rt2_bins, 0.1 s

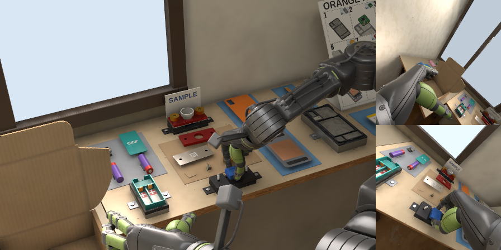R 494 6 40, 4 -1 -100, 94 -34 4, 14, tips 15 27 124, 15 67 125, 6 45 63, -10 43 56, -22 41 51. L 275 405 289, 76 -53 -38, -60 -79 -9, 96, tips 15 12 123, 21 -106 124, 4 -106 125, -13 -107 122, -28 -104 102. Base. Camera -271 795 900, 63 -54 -56, -67 -74 -4

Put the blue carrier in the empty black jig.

0 128 128 128 130 128 128 255 128 128 128 128 128 128 128 128 128 128 128 128 128 128 128 128 128 128 128 128 128 0 128 128 128 128 128 128 128 128 128 128 128 128 128 128 128 128 128 128
